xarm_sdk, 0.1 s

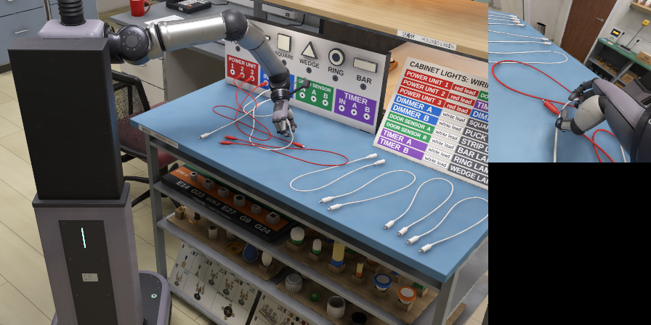R 130 -626 887, -20 -41 -89, -90 44 0, 12, tips 14 22 91, 14 57 92, 5 37 63, -8 34 56. Base. Camera -1522 -434 1796, 85 -2 -52, -2 -100 1
arm.set_servo_cartesian([130.4, -626.2, 887.3, 180.0, -26.9, -116.3])
arm.set_gripper_position(126)
arm.move_thumb(14.5, 22.3, 90.7)
arm.move_index(14.4, 57.2, 91.9)
arm.move_middle(5.5, 36.7, 62.6)
arm.move_ring(-8.4, 33.5, 55.7)
base.move(0.0, 0.0, 0.0)

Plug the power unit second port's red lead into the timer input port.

arm.set_servo_cartesian([123.2, -642.5, 863.2, 179.9, -26.9, -117.1])
arm.move_index(14.6, 57.7, 92.0)
arm.move_middle(5.5, 36.7, 62.7)
arm.move_ring(-8.5, 33.6, 56.4)
base.move(0.2, -0.1, 0.0)
